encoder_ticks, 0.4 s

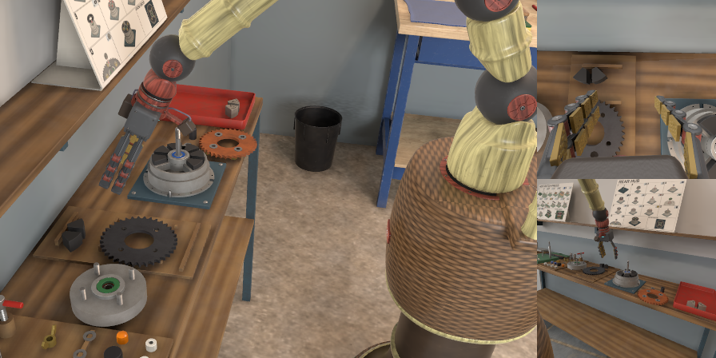R joints -11 27 29 76 -6 24 14, 766 163 131, 42 1 -91, 4 -100 1, 87. Torso joints 246. Base. Camera 373 1166 800, 7 -84 -54, -99 -12 6
1922,2350,2377,2913,1978,2325,2206,87,246,0,0,2048

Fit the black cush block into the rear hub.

1849,2438,2388,2820,1841,2276,2413,87,246,0,0,2048
